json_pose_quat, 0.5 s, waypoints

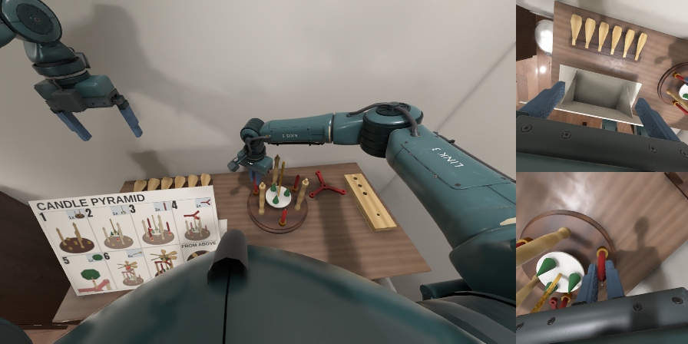R 507 -50 115, 0 -1 -100, 66 75 -1, 13. L 498 301 359, -1 0 -100, 0 -100 0, 110. Base. Head -7 48. Camera 108 -10 605, 66 -8 -74, -12 -99 0
{"right": {"position": [0.507, -0.050, 0.115], "rotation": [0.001, 0.352, 0.936, -0.006], "gripper": 0.013}, "left": {"position": [0.498, 0.301, 0.359], "rotation": [0.001, 1.000, 0.000, -0.004], "gripper": 0.110}, "base": [0.000, 0.000, 0.000], "head": [-0.122, 0.837]}

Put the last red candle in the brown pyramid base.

{"right": {"position": [0.507, -0.050, 0.102], "rotation": [-0.002, 0.348, 0.937, -0.007], "gripper": 0.009}}
